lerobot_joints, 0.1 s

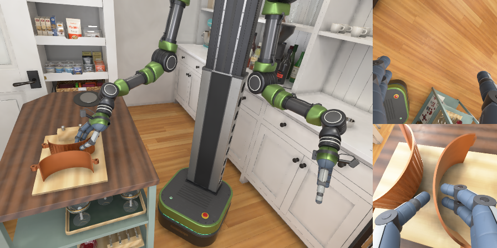R joints 11 8 72 50 -43 59, 662 -290 76, 63 -26 -73, -38 -92 0, 16, tips 0 -16 146, 12 17 146, -12 17 146. L joints 58 -2 94 49 -63 97, 408 568 108, 27 20 -94, 96 -18 24, 126, tips 0 75 145, 12 -74 147, -12 -74 147. Torso joints 840. Base. Camera 1120 371 629, -78 -37 -50, -47 87 10
{"right_j1.pos": 10.7, "right_j2.pos": 7.9, "right_j3.pos": 72.4, "right_j4.pos": 49.8, "right_j5.pos": -43.4, "right_j6.pos": 59.4, "right_grip.pos": 13, "right_thumb_x.pos": 0.0, "right_thumb_y.pos": -15.9, "right_thumb_z.pos": 145.6, "right_index_x.pos": 11.5, "right_index_y.pos": 17.2, "right_index_z.pos": 146.2, "right_middle_x.pos": -11.5, "right_middle_y.pos": 17.2, "right_middle_z.pos": 146.2, "left_j1.pos": 57.7, "left_j2.pos": -1.5, "left_j3.pos": 93.9, "left_j4.pos": 48.9, "left_j5.pos": -63.2, "left_j6.pos": 96.8, "left_grip.pos": 100, "left_thumb_x.pos": 0.0, "left_thumb_y.pos": 75.2, "left_thumb_z.pos": 145.4, "left_index_x.pos": 11.5, "left_index_y.pos": -74.1, "left_index_z.pos": 146.5, "left_middle_x.pos": -11.5, "left_middle_y.pos": -74.1, "left_middle_z.pos": 146.5, "t1.pos": 840.0, "forward.pos": 0.0, "left.pos": 0.0, "turn_left.pos": 0.0}

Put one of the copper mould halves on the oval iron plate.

{"right_j1.pos": 10.7, "right_j2.pos": 8.0, "right_j3.pos": 72.3, "right_j4.pos": 49.9, "right_j5.pos": -43.4, "right_j6.pos": 59.4, "right_grip.pos": 6, "right_thumb_x.pos": 0.0, "right_thumb_y.pos": -10.9, "right_thumb_z.pos": 145.6, "right_index_x.pos": 11.5, "right_index_y.pos": 13.2, "right_index_z.pos": 146.2, "right_middle_x.pos": -11.5, "right_middle_y.pos": 13.2, "right_middle_z.pos": 146.2, "left_j1.pos": 57.7, "left_j2.pos": -1.5, "left_j3.pos": 93.9, "left_j4.pos": 48.9, "left_j5.pos": -63.2, "left_j6.pos": 96.7, "left_grip.pos": 100, "left_thumb_x.pos": 0.0, "left_thumb_y.pos": 75.2, "left_thumb_z.pos": 145.4, "left_index_x.pos": 11.5, "left_index_y.pos": -74.1, "left_index_z.pos": 146.5, "left_middle_x.pos": -11.5, "left_middle_y.pos": -74.1, "left_middle_z.pos": 146.5, "t1.pos": 840.0, "forward.pos": -0.1, "left.pos": -0.1, "turn_left.pos": 0.0}
